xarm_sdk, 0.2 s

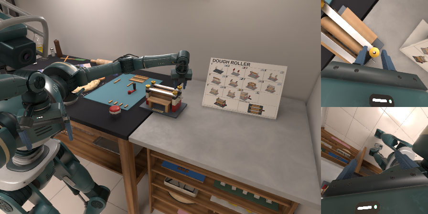R 199 -120 1133, 0 -1 -100, -84 -54 1, 110. L 553 526 1046, -8 35 -93, 98 21 0, 41. Base. Camera 637 -556 1573, -15 84 -52, 98 18 0
right.set_servo_cartesian([199.3, -120.4, 1133.0, 179.7, -0.2, -57.6])
right.set_gripper_position(850)
left.set_servo_cartesian([553.1, 525.7, 1045.9, -180.0, -21.1, 102.3])
left.set_gripper_position(313)
base.move(0.0, 0.0, 0.0)

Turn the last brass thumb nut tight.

left.set_servo_cartesian([552.5, 526.0, 1045.5, -179.9, -12.1, 102.3])
base.move(0.0, 0.1, 0.0)
